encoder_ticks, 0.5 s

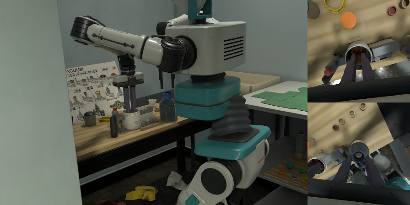R joints 113 35 -99 128 -72 82 -37, 309 -103 186, 0 0 -100, -79 -62 0, 40. L joints 110 23 -116 111 102 -68 59, 391 72 101, 1 0 -100, -38 -93 0, 15. Torso joints 294. Base. Camera -576 1147 512, 59 -76 -25, -80 -60 -6
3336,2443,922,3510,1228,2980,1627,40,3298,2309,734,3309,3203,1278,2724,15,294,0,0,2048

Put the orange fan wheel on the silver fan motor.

3336,2443,922,3510,1228,2980,1627,40,3296,2309,734,3306,3205,1277,2722,40,294,0,0,2048
